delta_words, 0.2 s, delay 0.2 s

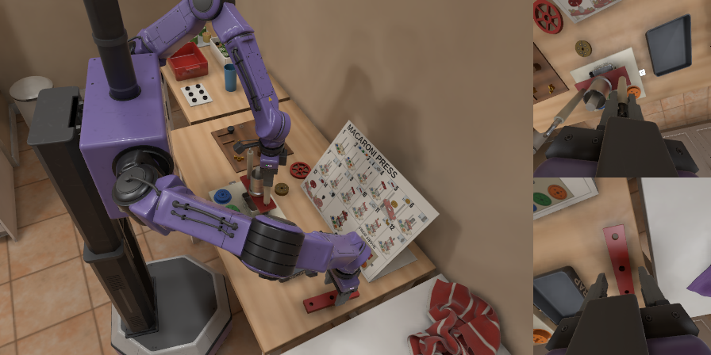R 239 986 481, 0 100 0, 33 0 -94, 56. L 46 833 754, 0 100 0, -8 0 -100, 18. Base. Camera 1825, 4 74 67, 100 -5 0

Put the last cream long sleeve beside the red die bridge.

L down 17 tipaway 0 close 18 B500500500
